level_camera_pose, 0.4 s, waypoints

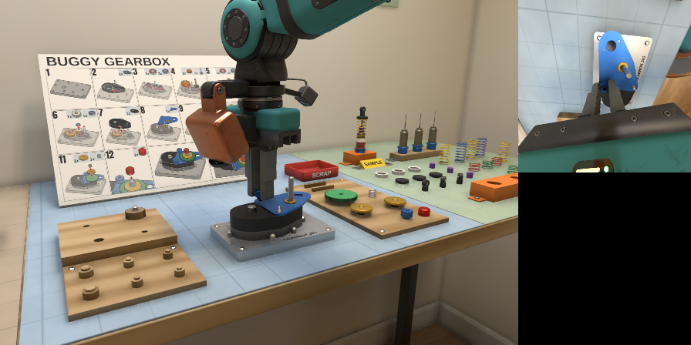R 2 178 570, 0 100 0, 72 -1 -69, 16. Camera 1044, 0 26 97, 100 0 0
R500544393500600500572499431016

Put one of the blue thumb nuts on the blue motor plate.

R501545393500600500476500403000
